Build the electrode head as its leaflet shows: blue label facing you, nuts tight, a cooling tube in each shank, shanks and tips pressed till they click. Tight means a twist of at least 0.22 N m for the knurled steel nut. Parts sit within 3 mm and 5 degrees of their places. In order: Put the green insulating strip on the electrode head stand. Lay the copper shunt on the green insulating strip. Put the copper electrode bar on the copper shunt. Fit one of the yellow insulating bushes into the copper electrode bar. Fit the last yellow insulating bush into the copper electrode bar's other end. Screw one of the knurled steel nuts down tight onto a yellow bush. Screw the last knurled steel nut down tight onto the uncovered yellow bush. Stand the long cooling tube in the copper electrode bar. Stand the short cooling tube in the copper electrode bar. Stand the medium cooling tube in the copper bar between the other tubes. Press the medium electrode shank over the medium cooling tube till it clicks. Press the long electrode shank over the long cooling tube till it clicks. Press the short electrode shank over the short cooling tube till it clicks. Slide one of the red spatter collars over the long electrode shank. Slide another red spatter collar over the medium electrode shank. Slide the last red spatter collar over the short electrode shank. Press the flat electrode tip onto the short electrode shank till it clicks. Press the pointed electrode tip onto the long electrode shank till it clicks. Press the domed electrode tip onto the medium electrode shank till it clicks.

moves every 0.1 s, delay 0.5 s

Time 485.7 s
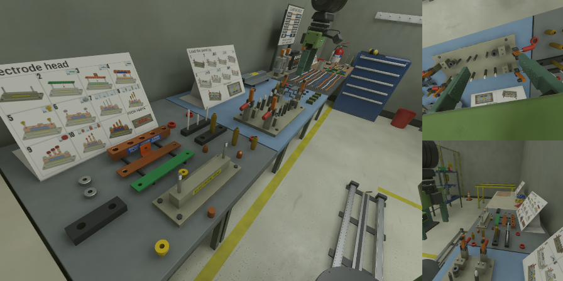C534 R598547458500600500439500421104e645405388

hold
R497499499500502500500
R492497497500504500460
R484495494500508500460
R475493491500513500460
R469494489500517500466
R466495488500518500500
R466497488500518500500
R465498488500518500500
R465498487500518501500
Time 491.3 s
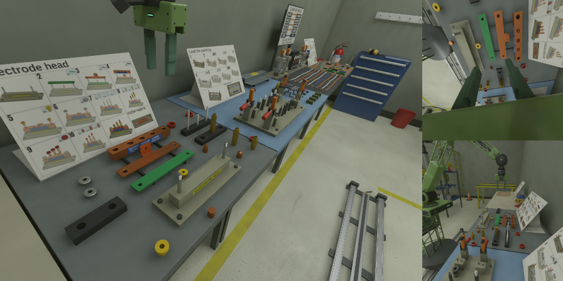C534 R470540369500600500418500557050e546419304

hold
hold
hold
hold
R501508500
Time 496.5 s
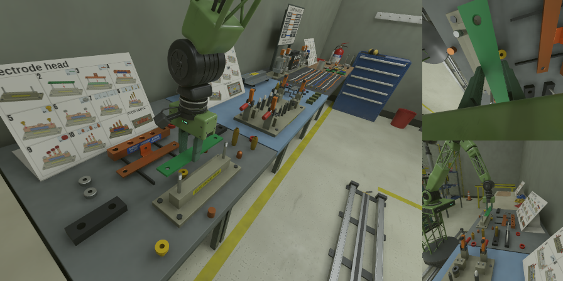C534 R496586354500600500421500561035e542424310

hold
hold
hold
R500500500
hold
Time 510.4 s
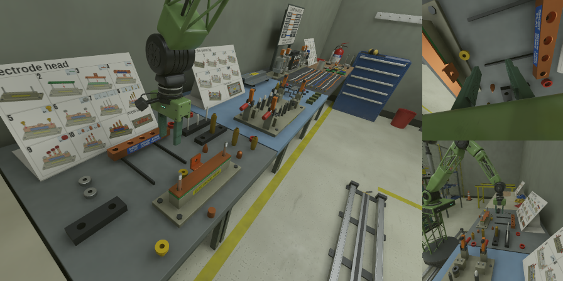C534 R475592378500600499421501561050e531441323

R482512513
R491513506
R496510502
hold
R500501500
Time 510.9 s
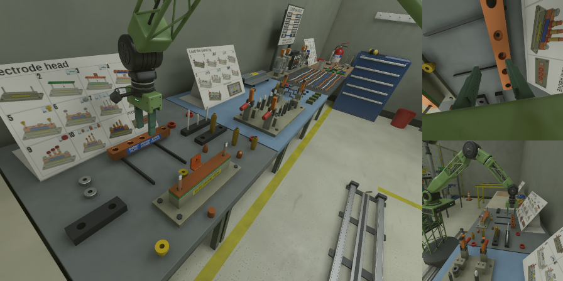C534 R454596394500600499421501561050e519458331

hold
hold
R500507500
R499515499
R499522499
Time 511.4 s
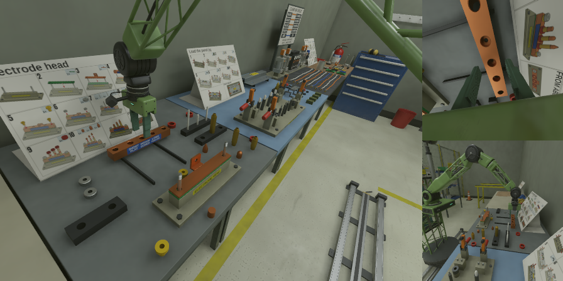C534 R450601396500600500421500561050e515465334

R500522499
R500517500
R500512500
R500506500
hold
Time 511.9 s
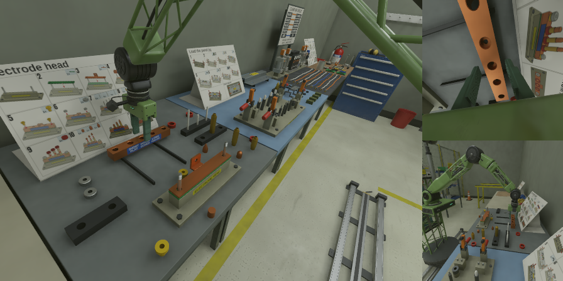C534 R450605396500600500421500561050e514467335

hold
R500500500500500500460
R500500500500500500460
R500500500500500500460
R500500500500500500460
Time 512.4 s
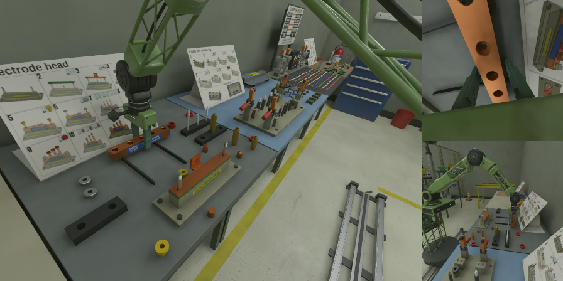C534 R450612396500600500421500561050e512471337

hold
hold
R500497500
R500492500
R500487500
R500483500
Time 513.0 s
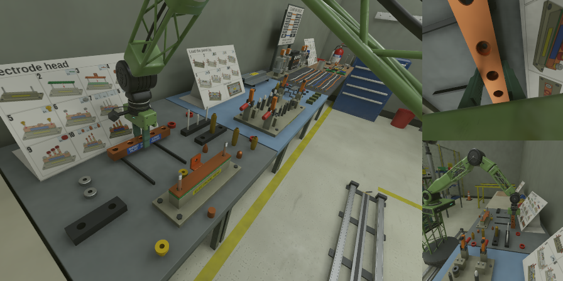C534 R450612396500600500421500561036e512471337

R500484500
R500484500
hold
R500491500
hold
R500492500
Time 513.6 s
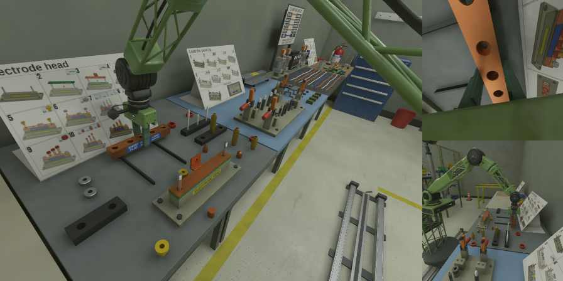C534 R450609396500600500421500561036e513469336

R501487499
R505483496
R512480492
R520478486
R529478480
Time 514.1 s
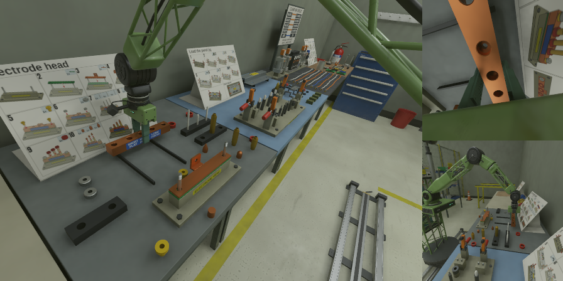C534 R450608396500600500421500561036e513468336

R535478475
R540476472
R541476471
R542476471
R541476471
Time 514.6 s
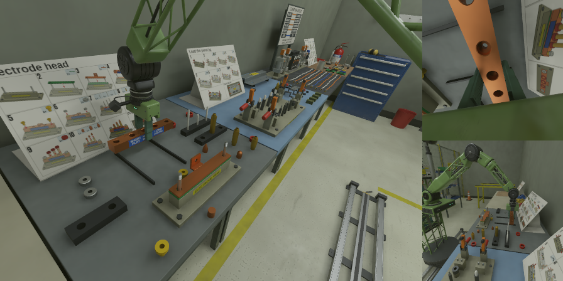C534 R454602393500600500421500561036e517461333

R541475471
R541476471
R541476472
R538478473
R533480477
